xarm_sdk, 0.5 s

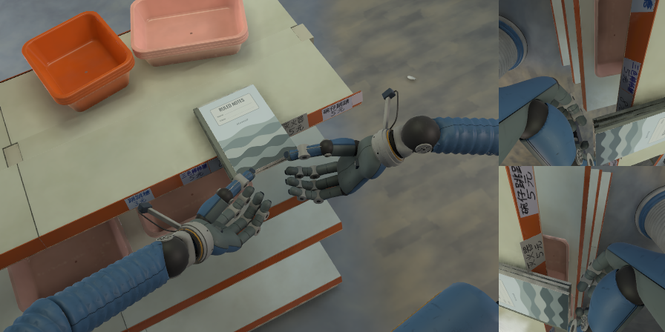R 615 -88 400, 43 90 0, 0 0 -100, 63, tips 26 30 198, 37 120 200, 7 120 199, -22 121 194. L 614 40 400, 44 -90 0, 0 0 100, 64, tips 26 -30 198, 37 -119 200, 7 -120 200, -22 -121 193. Camera -4 241 1523, 51 -17 -85, -44 -89 -8
right.set_servo_cartesian([614.7, -88.5, 399.7, -90.1, -0.1, -25.7])
right.set_gripper_position(351)
right.move_thumb(26.3, 30.5, 197.8)
right.move_index(37.2, 120.0, 199.8)
right.move_middle(6.9, 119.8, 199.2)
right.move_ring(-22.0, 120.8, 193.7)
left.set_servo_cartesian([613.6, 40.4, 400.1, 90.2, -0.1, 25.9])
left.set_gripper_position(352)
left.move_thumb(26.3, -30.2, 197.9)
left.move_index(37.1, -119.4, 199.7)
left.move_middle(6.7, -120.0, 199.6)
left.move_ring(-21.8, -120.6, 193.4)

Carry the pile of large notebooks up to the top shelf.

right.set_servo_cartesian([619.0, -87.4, 438.0, -90.2, 0.3, -24.9])
right.set_gripper_position(436)
right.move_thumb(26.1, 21.3, 197.8)
right.move_index(37.2, 127.6, 199.8)
right.move_middle(6.9, 127.7, 199.3)
right.move_ring(-22.1, 129.4, 193.7)
left.set_servo_cartesian([617.7, 38.6, 437.6, 90.2, 0.3, 25.4])
left.set_gripper_position(437)
left.move_thumb(26.1, -21.4, 197.9)
left.move_index(37.2, -128.2, 199.7)
left.move_middle(6.7, -128.7, 199.7)
left.move_ring(-21.9, -129.3, 193.3)
